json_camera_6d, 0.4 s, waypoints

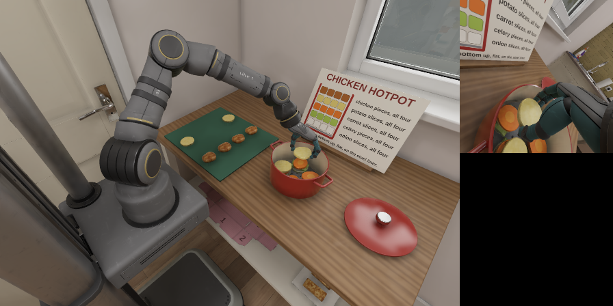R 240 -7 774, 4 74 67, 88 29 -38, 52, tips 13 8 105, 18 73 106, 3 72 106. Base. Camera 625, -4 -74 -67
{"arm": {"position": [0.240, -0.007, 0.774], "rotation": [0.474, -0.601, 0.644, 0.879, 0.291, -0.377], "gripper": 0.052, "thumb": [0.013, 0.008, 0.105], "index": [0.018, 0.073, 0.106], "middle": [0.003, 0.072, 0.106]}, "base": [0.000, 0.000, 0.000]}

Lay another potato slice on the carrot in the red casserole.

{"arm": {"position": [0.249, 0.021, 0.816], "rotation": [0.469, -0.605, 0.643, 0.882, 0.288, -0.372], "gripper": 0.037, "thumb": [0.012, 0.014, 0.105], "index": [0.018, 0.068, 0.106], "middle": [0.003, 0.070, 0.106]}, "base": [0.000, 0.000, 0.000]}
